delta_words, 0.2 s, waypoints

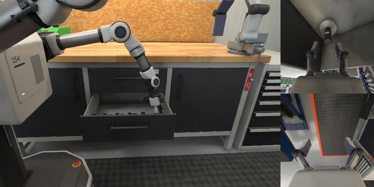R 184 27 356, 0 100 0, -7 0 100, 96. L 127 518 854, 26 96 -13, 44 0 90, 52. Camera 627, 1 40 92, 100 -2 0

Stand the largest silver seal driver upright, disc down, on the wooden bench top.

R right 0 L down 25 tipaway 0
